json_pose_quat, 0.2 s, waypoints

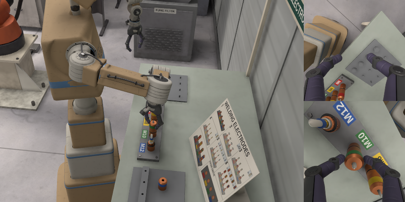R 322 -204 97, -1 -1 -100, -55 84 0, 35, tips 0 -27 145, 0 25 146. L 309 299 221, 0 0 -100, 89 45 0, 49, tips 0 33 146, 0 -33 147. Base. Camera 69 -1307 1245, 16 73 -66, 98 -18 4
{"right": {"position": [0.322, -0.204, 0.097], "rotation": [0.006, 0.285, -0.959, 0.002], "gripper": 0.035, "thumb": [0.000, -0.027, 0.145], "index": [0.000, 0.025, 0.146]}, "left": {"position": [0.309, 0.299, 0.221], "rotation": [0.002, 0.523, 0.852, 0.000], "gripper": 0.049, "thumb": [0.000, 0.033, 0.146], "index": [0.000, -0.033, 0.147]}, "base": [0.000, 0.000, 0.000]}

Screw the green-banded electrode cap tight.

{"right": {"rotation": [0.006, 0.286, -0.958, 0.002], "gripper": 0.051, "thumb": [0.000, -0.036, 0.145], "index": [0.000, 0.034, 0.146]}, "left": {"position": [0.310, 0.299, 0.221], "rotation": [0.001, 0.523, 0.852, 0.001], "gripper": 0.050}}
